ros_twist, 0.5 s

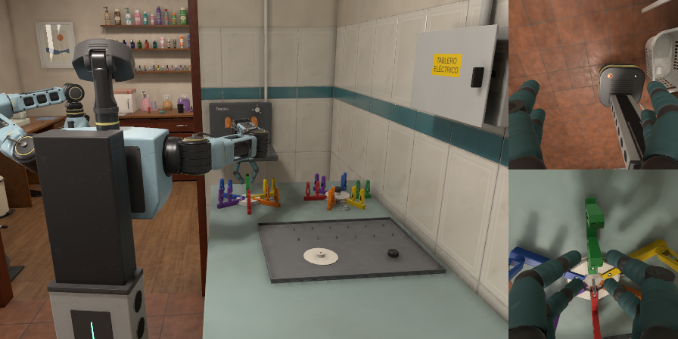R 579 -328 72, -8 -10 -99, 10 -99 9, 25, tips 18 -20 131, 19 21 131, -19 20 131, -19 -20 131. L 407 284 225, 0 0 -100, 0 -100 0, 112, tips 19 66 131, 19 -66 131, -19 -66 131, -19 66 131. Base. Camera -1001 -493 582, 96 8 -28, 8 -100 -1

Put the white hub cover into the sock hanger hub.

right_twist: {linear: {x: -0.033, y: -0.012, z: 0.052}, angular: {x: 0.00, y: -0.05, z: -0.33}}
right_gripper: {position: 0.025}
right_thumb: {thumb_x: 0.000, thumb_y: 0.000, thumb_z: 0.000}
right_index: {index_x: 0.000, index_y: 0.000, index_z: 0.000}
right_middle: {middle_x: 0.000, middle_y: 0.000, middle_z: 0.000}
right_ring: {ring_x: 0.000, ring_y: 0.000, ring_z: 0.000}
left_twist: {linear: {x: 0.000, y: 0.000, z: 0.000}, angular: {x: 0.00, y: 0.00, z: 0.00}}
left_gripper: {position: 0.112}
left_thumb: {thumb_x: 0.000, thumb_y: 0.000, thumb_z: 0.000}
left_index: {index_x: 0.000, index_y: 0.000, index_z: 0.000}
left_middle: {middle_x: 0.000, middle_y: 0.000, middle_z: 0.000}
left_ring: {ring_x: 0.000, ring_y: 0.000, ring_z: 0.000}
cmd_vel: {linear: {x: 0.000, y: 0.000}, angular: {z: 0.000}}
